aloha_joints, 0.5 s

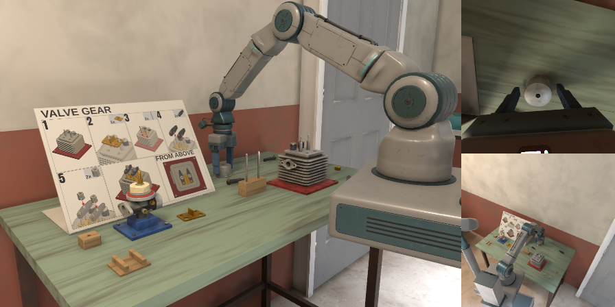R joints 14 55 3 80 -4 46 -13, 651 -125 29, -1 1 -100, 5 -100 -1, 76. Torso joints 535. Base. Camera -27 839 336, 54 -81 -21, -83 -56 0
[0.246, 0.959, 0.060, 1.397, -0.065, 0.801, -0.219, 0.69, 0.535, 0.000, 0.000, 0.000]

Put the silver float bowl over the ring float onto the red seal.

[0.244, 0.966, 0.058, 1.397, -0.063, 0.794, -0.211, 0.45, 0.535, 0.000, 0.000, 0.000]
